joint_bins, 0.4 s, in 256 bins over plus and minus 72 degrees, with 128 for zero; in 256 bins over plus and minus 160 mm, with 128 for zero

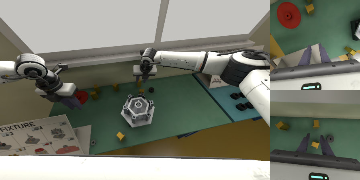R joints 86 15 -100 76 -107 64 -119, 597 -34 134, 33 9 -94, 11 -99 -6, 42. L joints 101 73 -109 124 -92 81 -129, 363 315 175, 0 0 -100, 0 -100 0, 31. Torso joints 403. Base. Head 1 52. Camera 145 1 605, 62 1 -79, 2 -100 0

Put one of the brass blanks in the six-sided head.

121 122 124 110 117 108 109 83 128 128 128 128 128 128 128 61 128 128 128 128 128 128
